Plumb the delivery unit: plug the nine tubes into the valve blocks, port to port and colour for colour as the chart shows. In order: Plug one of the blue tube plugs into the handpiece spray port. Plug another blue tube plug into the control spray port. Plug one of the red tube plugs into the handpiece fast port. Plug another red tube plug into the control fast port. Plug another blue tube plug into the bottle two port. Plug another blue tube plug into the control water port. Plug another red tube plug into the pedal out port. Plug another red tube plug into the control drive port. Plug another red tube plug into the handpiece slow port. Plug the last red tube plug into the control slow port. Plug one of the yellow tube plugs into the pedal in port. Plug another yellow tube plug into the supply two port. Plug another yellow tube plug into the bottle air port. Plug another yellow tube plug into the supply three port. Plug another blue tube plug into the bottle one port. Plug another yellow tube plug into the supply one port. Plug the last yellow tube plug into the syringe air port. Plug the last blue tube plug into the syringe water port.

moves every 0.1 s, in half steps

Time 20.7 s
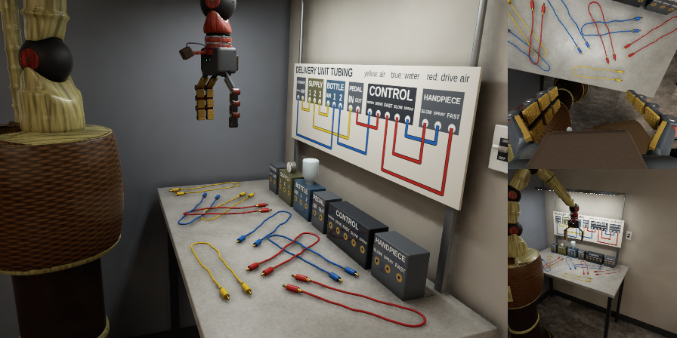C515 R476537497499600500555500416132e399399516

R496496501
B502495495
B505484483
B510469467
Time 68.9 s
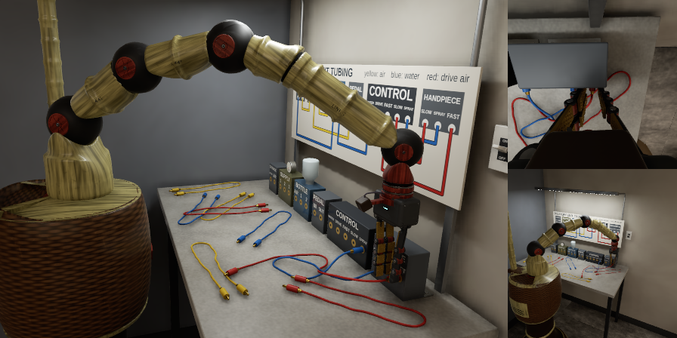C515 R573610453501600500534500406024e482491476

R453438493500504500500
R430448497500518500500
R408466510500542500500
R399482523500564502500
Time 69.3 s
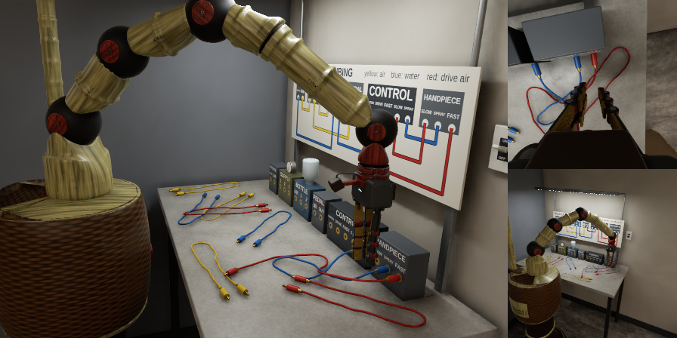C515 R558601454501600500513500401024e473476476

R404488527500574502500
R412492526500578502500
R417494524502578502500
R421492523502578502500
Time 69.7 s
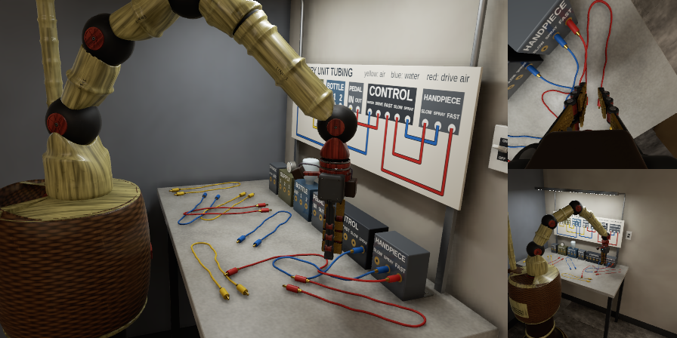C515 R539600459501600500458500409024e462464480

R423492521502578502500
R425494521500578502500
R427496521500578502500
R427498523502578502500
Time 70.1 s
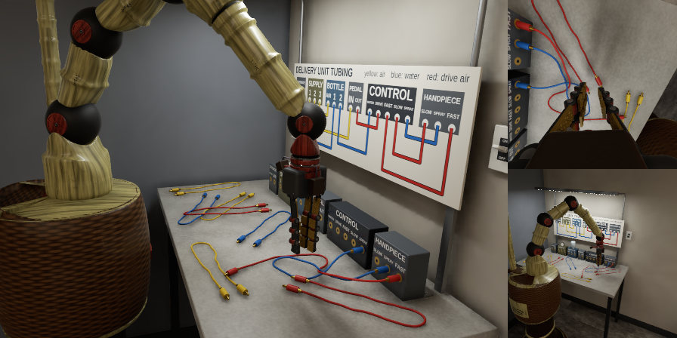C515 R524600463501600499415500447024e453456482

R427500521502578502500
R425502521500580500500
R425504521500580500500
R421504523502578502500
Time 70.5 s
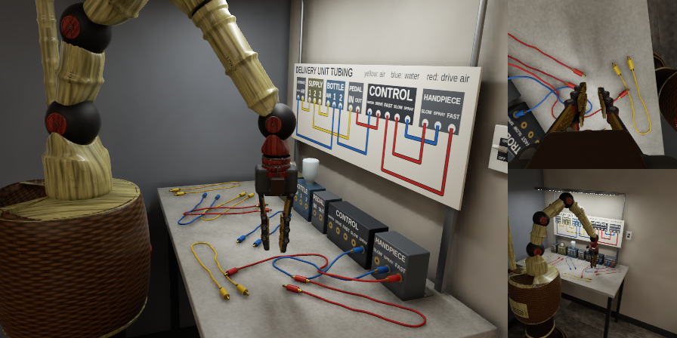C515 R508601468501600499400501503024e444451484

R417506524502578502500
R413510524500576500500
R408512526500574500500
R412512526500560500500
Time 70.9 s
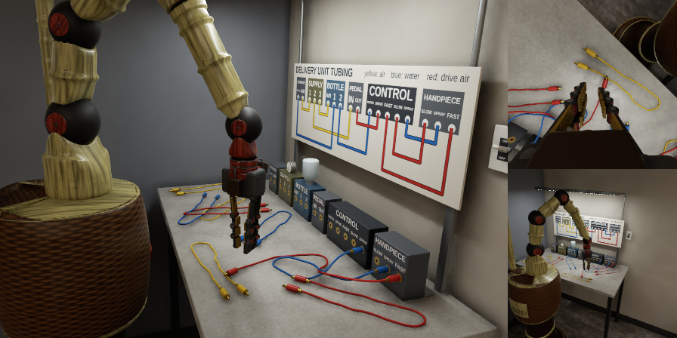C515 R490603473501600500416501555024e436446487

R427512521500542502500
R451508515500524502500
R478502507
hold
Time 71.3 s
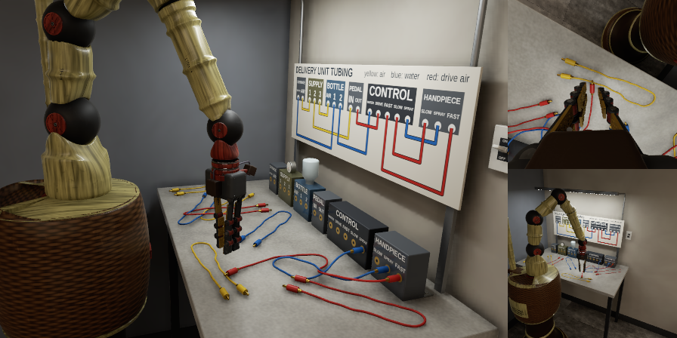C515 R482605475500600499426501567024e431445488

hold
hold
hold
R505512508502502500500
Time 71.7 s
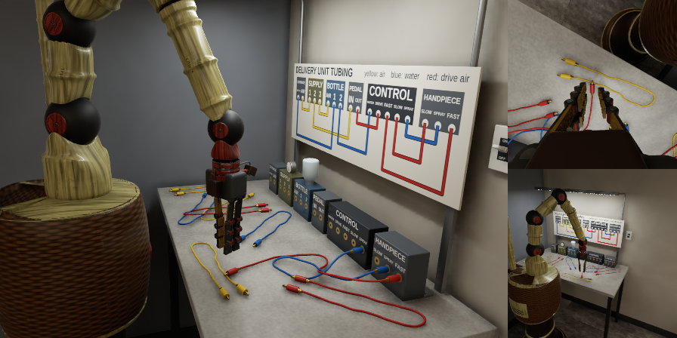C515 R482605475500600500426500567024e432445488

R515528515502504500500
R522546523500506500500
R524554524500506498500
R513554519500504498500
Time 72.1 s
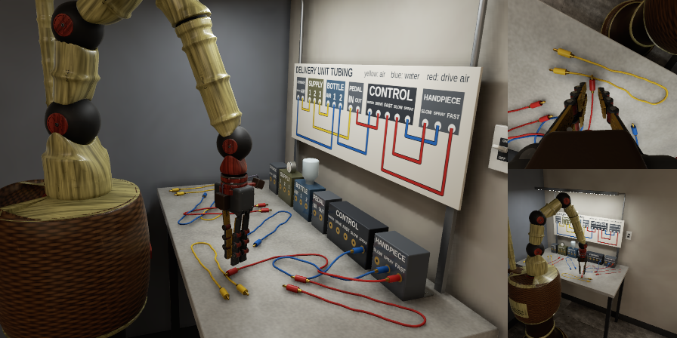C515 R487616480500600500428500570024e441451488

R507544510
R498532502
R498522500
hold
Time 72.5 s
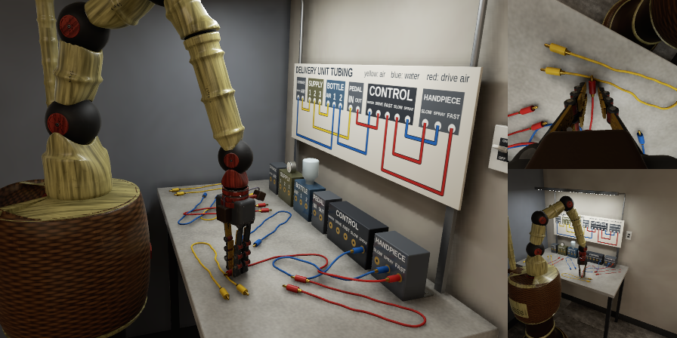C515 R487623480500600500429500570024e447457488

R498502502
hold
R498498500500500500476
R498496500
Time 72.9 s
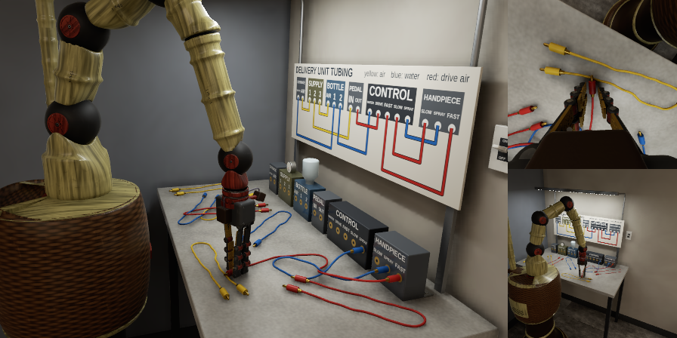C515 R487623480500600500429500570024e448457488

hold
hold
hold
hold
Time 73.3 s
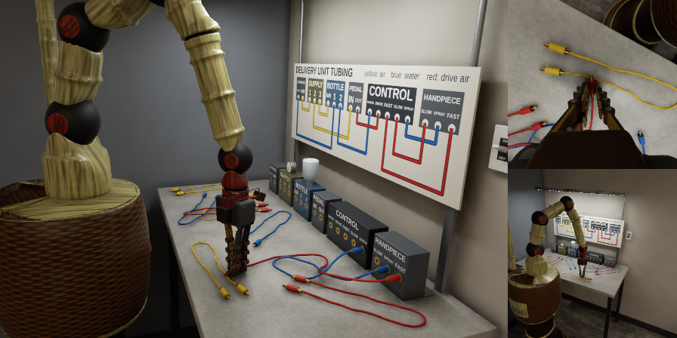C515 R487623480500600500429500570014e448457488

hold
hold
hold
hold
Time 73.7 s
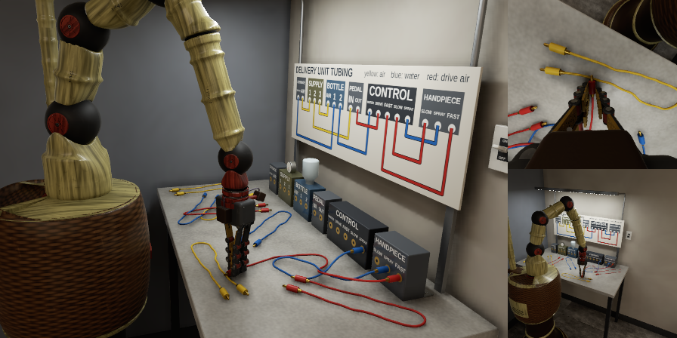C515 R487623480500600500429500570013e448457488

hold
hold
R509486513
R524474526
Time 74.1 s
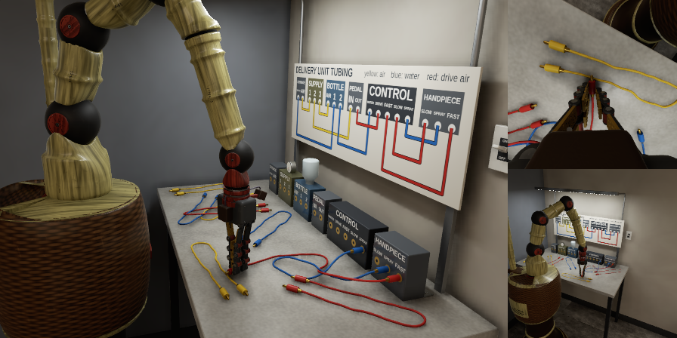C515 R489622482500600500429500570013e447457488

R537460538
R539448541500498500500
R530426528502480500500
R521414515502458500500
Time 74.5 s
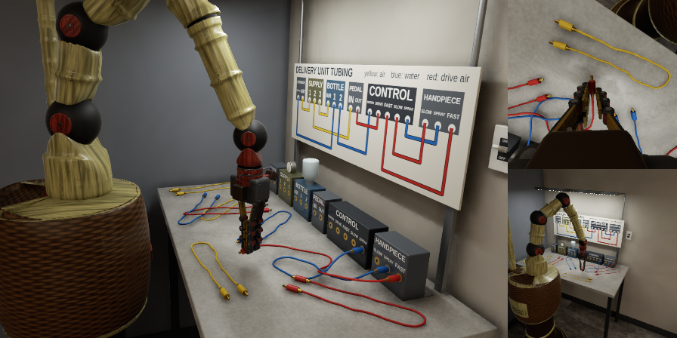C515 R496610489500600500422500563013e444452494

R529426510502438500500
R545452515500426500500
R557476518500422500500
R559488518500422500500
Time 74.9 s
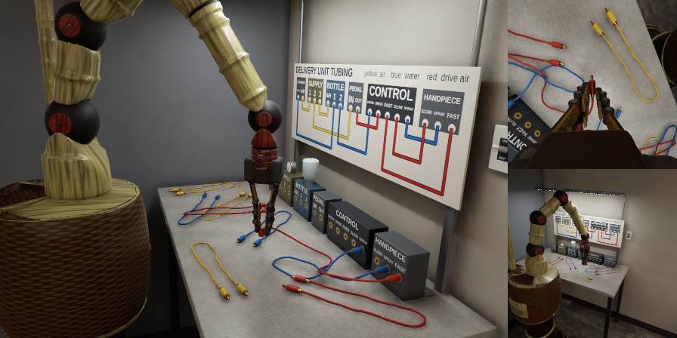C515 R506601492500600500401500514013e441448496

R551494517500422500500
R547492515502422498500
R545492515502422498500
R545494515500422500500
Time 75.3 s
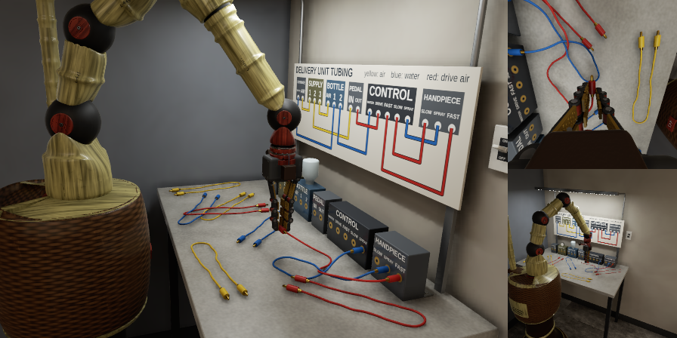C515 R517600495500600501409500458013e447451497

R547494517500422498500
R547494517500422498500
R547494517500422498500
R549494517500422500500
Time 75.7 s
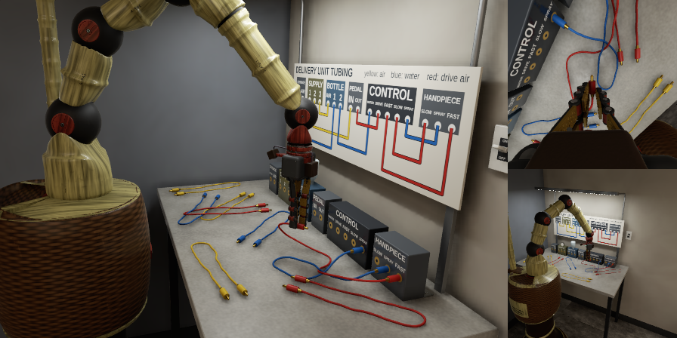C515 R527600499499600500447500415013e453455499

R551496517500422500500
R553498518500422498500
R555506518500422498500
R558514520500426498500
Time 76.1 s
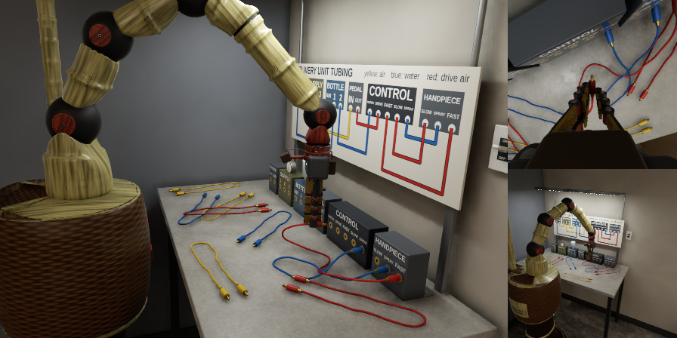C515 R540601502499600500502500400013e460461501

R553530518500436498500
R545544517500450498500
R533546512502470498500
R525536508
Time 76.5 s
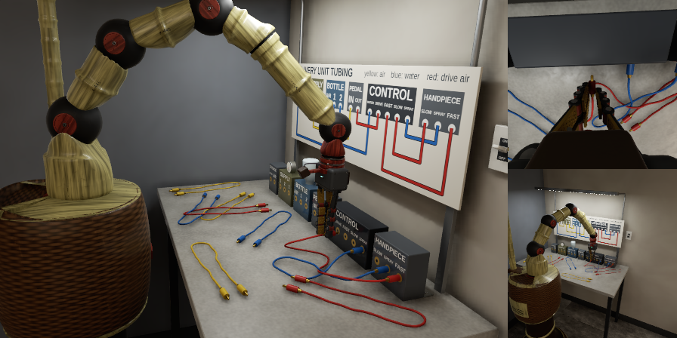C515 R549610506499600500533501405013e469470503

R519522507
R514512505
R506506504
Re520506505
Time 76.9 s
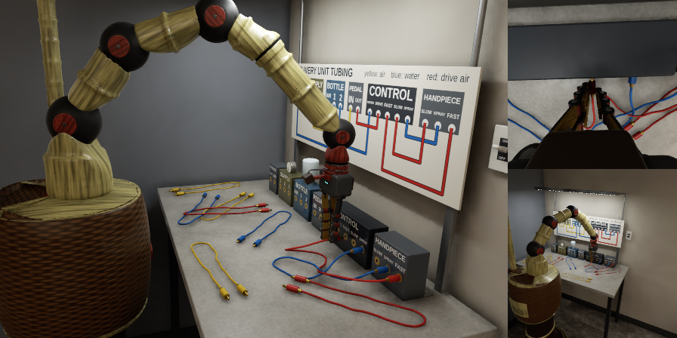C515 R552614507499600500532501405013e473474503

hold
hold
hold
hold
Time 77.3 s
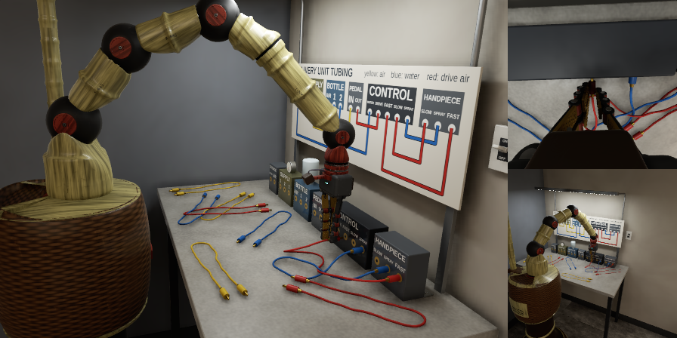C515 R552614507499600500532501405013e473474503

hold
hold
R502494504498498502500
R507494508496496502500
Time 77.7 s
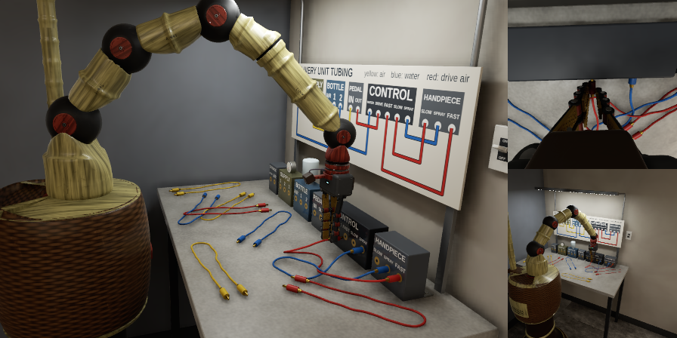C515 R553613507499600500533500406013e473474503

R513492509
R513494507
R514492505500500500500
R517494507
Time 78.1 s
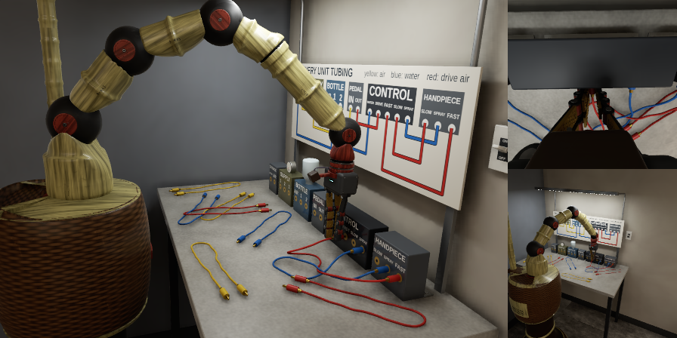C515 R555613508497600499534500406013e475476505

R523494508
R525496510
R525496508
R514496505
